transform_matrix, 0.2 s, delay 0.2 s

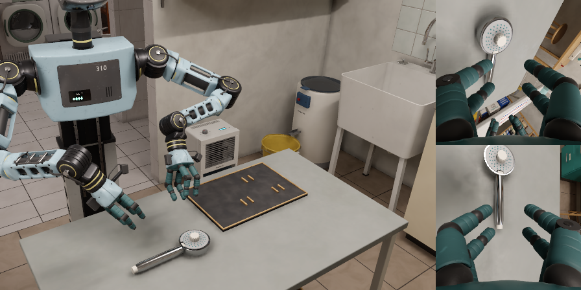R 561 -16 169, 25 55 -80, 92 14 38, 40, tips 19 -28 131, 19 28 131, -19 28 131, -19 -28 131. L 499 166 155, 66 -11 -74, 73 34 60, 40, tips 19 28 131, 19 -28 131, -19 -28 131, -19 28 131. Base. Camera 1518 -270 932, -77 41 -48, 45 89 3
right matrix: -0.317 0.916 0.246 0.561 0.826 0.139 0.547 -0.016 0.467 0.377 -0.800 0.169; gripper: 0.040; thumb: 0.019 -0.028 0.131; index: 0.019 0.028 0.131; middle: -0.019 0.028 0.131; ring: -0.019 -0.028 0.131
left matrix: -0.186 0.727 0.660 0.499 0.934 0.340 -0.111 0.166 -0.306 0.596 -0.743 0.155; gripper: 0.040; thumb: 0.019 0.028 0.131; index: 0.019 -0.028 0.131; middle: -0.019 -0.028 0.131; ring: -0.019 0.028 0.131
base: 0.000 0.000 0.000

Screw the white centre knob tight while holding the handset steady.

done
